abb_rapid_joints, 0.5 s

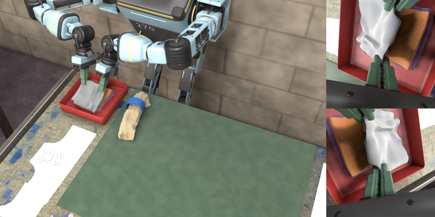R joints 117 51 -91 132 63 -78 -7, 467 -168 929, 44 12 -89, 90 -2 44, 3. L joints 129 4 -102 106 70 -76 14, 467 -77 928, 44 -12 -89, -90 1 -44, 4. Torso joints 393. Base. Camera 1404 720 2158, -58 -31 -75, -44 90 -3
T_ROB_R: MoveAbsJ [116.8,51.2,-90.7,132.2,63.4,-78.4,-6.7], vmax, fine, tool0;
T_ROB_R: g_MoveTo 3.4;
T_ROB_L: MoveAbsJ [128.8,4.4,-101.8,105.8,70.1,-75.5,14.3], vmax, fine, tool0;
T_ROB_L: g_MoveTo 3.7;
Set_torso [392.9];
Set_base [0.0,0.0,0.0];

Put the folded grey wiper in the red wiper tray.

T_ROB_R: MoveAbsJ [116.0,50.8,-91.4,131.3,66.8,-78.4,-7.3], vmax, fine, tool0;
T_ROB_R: g_MoveTo 0.0;
T_ROB_L: MoveAbsJ [126.7,4.4,-101.3,104.6,73.5,-75.2,12.5], vmax, fine, tool0;
T_ROB_L: g_MoveTo 0.0;
Set_torso [393.9];
Set_base [0.0,0.2,0.0];
